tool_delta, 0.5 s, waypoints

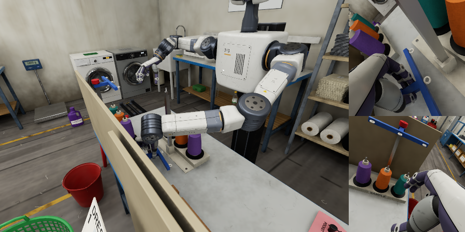R -157 297 932, -8 94 -32, -90 -21 -39, 73, tips 15 3 124, 24 91 126, 6 91 125, -10 40 66, -22 39 59. L -113 493 560, 0 100 0, 42 0 -91, 11, tips 15 -31 124, 23 -57 126, 7 -57 125, -10 -40 61, -21 -39 55. Camera 535, -2 49 87, 100 4 0

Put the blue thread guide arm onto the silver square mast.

R500499500t500500500i500500500m500500500r500500500l501500499 L501498371500500494489t502481494i498509497m499509496r500499497l500499497
